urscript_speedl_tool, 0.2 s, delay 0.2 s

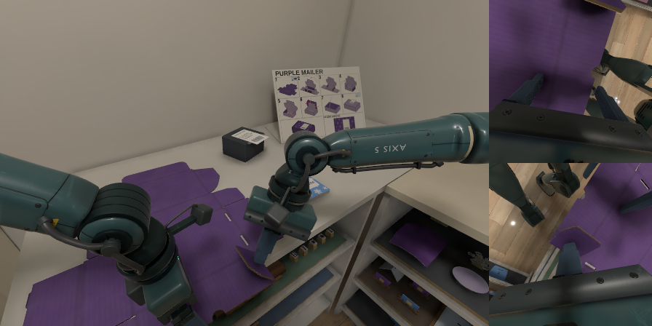R 30 352 252, -31 93 -20, -94 -27 20, 0. L -92 375 186, 22 97 8, 53 -4 -85, 95. Base. Camera 394, 0 52 86, 100 0 0

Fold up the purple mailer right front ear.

speedl(in_tool([0.000, 0.002, 0.036, -0.09, 0.10, 0.70]), a=5) # right
rq_move(255) # right
speedl(in_tool([0.000, 0.000, 0.000, 0.00, 0.00, 0.00]), a=5) # left
rq_move(32) # left
set_base([0.000, -0.002, 0.00])
